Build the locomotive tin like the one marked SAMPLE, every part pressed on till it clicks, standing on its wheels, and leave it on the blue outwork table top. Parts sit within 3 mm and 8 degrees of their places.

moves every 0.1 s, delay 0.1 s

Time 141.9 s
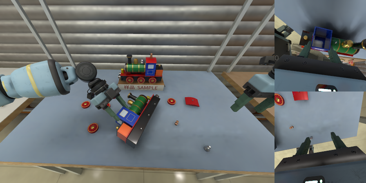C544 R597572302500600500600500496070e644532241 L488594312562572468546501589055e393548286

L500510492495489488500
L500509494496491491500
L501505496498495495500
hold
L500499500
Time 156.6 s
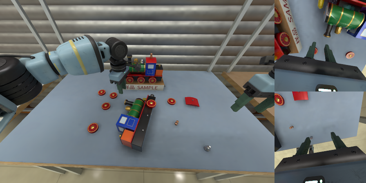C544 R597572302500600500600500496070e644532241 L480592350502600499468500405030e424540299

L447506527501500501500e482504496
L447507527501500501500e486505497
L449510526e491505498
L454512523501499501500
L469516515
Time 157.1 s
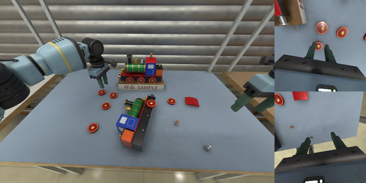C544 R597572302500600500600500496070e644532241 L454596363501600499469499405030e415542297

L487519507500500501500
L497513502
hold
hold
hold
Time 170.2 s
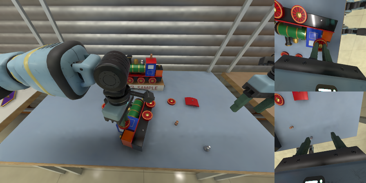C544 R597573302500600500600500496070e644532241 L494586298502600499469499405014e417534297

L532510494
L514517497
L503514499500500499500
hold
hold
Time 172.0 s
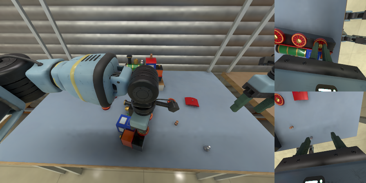C544 R597573302500600500600500496070e644532241 L510594296504600498469499405014e431538300

hold
hold
L500502500
L500505500
L500506500
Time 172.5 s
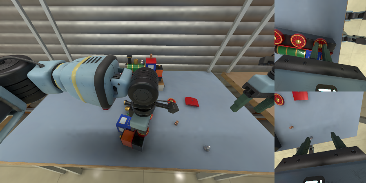C544 R597573302500600500600500496070e644532241 L510595296504600498469500405014e431539300

L500508500
L500510500500500500500
L500513499
L500516499
L500518499
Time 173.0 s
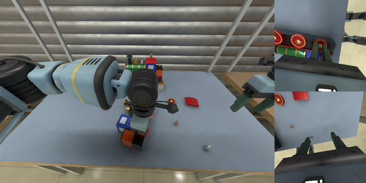C543 R597573302500600500600500496070e644532241 L510596297504600499469501405014e431540301

hold
L500516500
L500511500
L499505500
L499500500
L499497500
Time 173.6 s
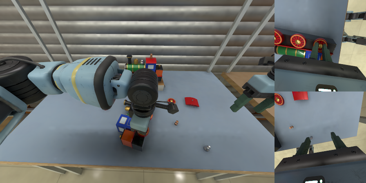C544 R597573302500600500600500496070e644532241 L510595296504600499469500405014e431540300

L500496500
hold
hold
hold
hold
L500500500501500500516
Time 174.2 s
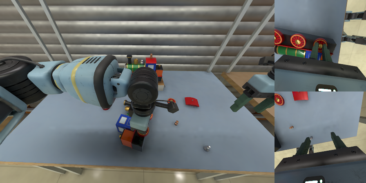C544 R597573302500600500600500496070e644532241 L510595296504600498469499405014e431540300

L500502500
hold
hold
hold
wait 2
L496493502499500497500
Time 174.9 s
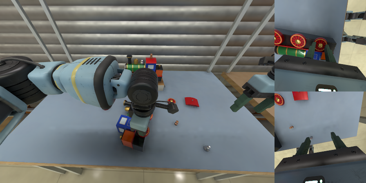C544 R597573302500600500600500496070e644532241 L510595296504600499469500405030e431540300

L491486504497500492500
L480488509495500484500e451507490
L470495513492500478500e434522482
L464499516491499473500e427533472
L463501517490499472500e431535464
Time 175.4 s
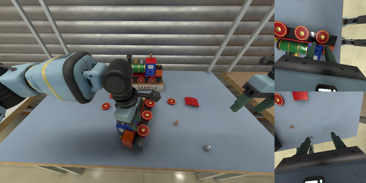C544 R597573302500600500600500496070e644532241 L501590300526596492469500405030e411544296

L463502517490499472500e441534459
L464503517491500473500e454531460
L468506516492500474500e467527465
L475509513492500477500
L492511505495500486500
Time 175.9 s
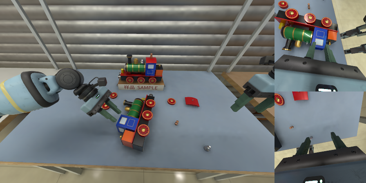C544 R597572302500600500600500496070e644532241 L481592309569568478470500405030e382561275

L508512498
L511507496
L505503498
hold
hold
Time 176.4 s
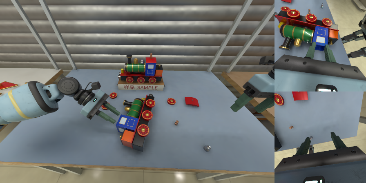C544 R597572302500600500600500496070e644532241 L481596309577558475469499405030e381567272

hold
L500500500500500500540
hold
hold
hold
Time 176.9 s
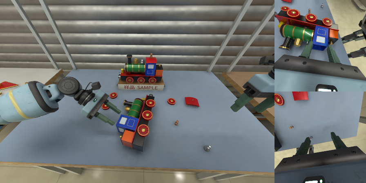C544 R597572302500600500600500496070e644532241 L481596309577558475469499405056e382567273

hold
hold
L501501499
L505506498501499500500
L511511496501498500500
L513512495
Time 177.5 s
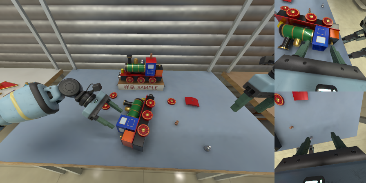C544 R597572302500600500600500496070e644532241 L483598309577559476470500404070e382567272

L512510495
L507505497
L503502499
hold
hold
L500500500500500500460
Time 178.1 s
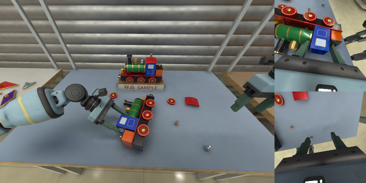C544 R597572302500600500600500496070e644532241 L487602307578559477471500404070e384570273

L500500500500500500460
L500499500500500500460
L500499500500500500490
L500500500500500500490
L500500500499500500490
hold
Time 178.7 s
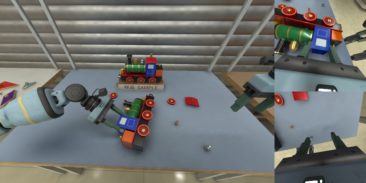C544 R597572302500600500600500496070e644532241 L487602307578559477471500404055e384570273

hold
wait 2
L499490501501501503500
L498481502502503506500e504483510
L499477505504507510500e510477517
L498479506506510514500e516476521
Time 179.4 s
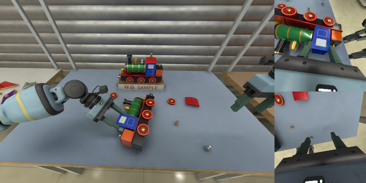C544 R597572302500600500600500496070e644532241 L487598307574563475469499405055e385566276

L498481506508511515500e517476520
L498483506509510515500
L499484505509511514500
L500486504509511514500
L501487503510511514500
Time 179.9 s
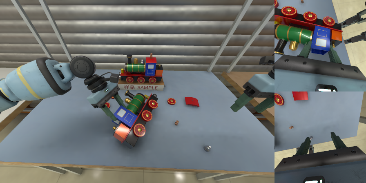C544 R597572302500600500600500496070e644532241 L485588310546585473451499413055e395553287

L501488502511511514500
L501489502512510513500
L501490501512511513500
L501492500512511512500e517478506
L501492499512511512500
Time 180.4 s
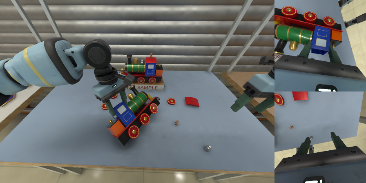C544 R597572302500600500600500496070e644532241 L486583312514598486434499424055e407541294

L501493499513511511500
L501495498514511510500
L501496498515511510500
L500497497515511510500
L500499496514510509500
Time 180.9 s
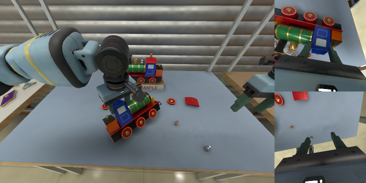C544 R597572302500600500600500496070e644532241 L486580311493599508422500438055e415532296

L499501496514510508500
L499502496512509506500e509489499
L499503497509506505500e507488499
L500501498505503502500
L500500500502501500500
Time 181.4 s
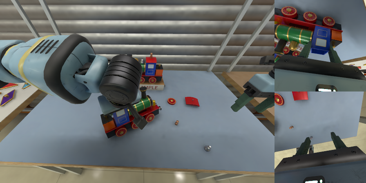C544 R597572302500600500600500496070e644532241 L486581309480591536411499453055e421526296

hold
L500499500
L501498499501500500500
hold
hold
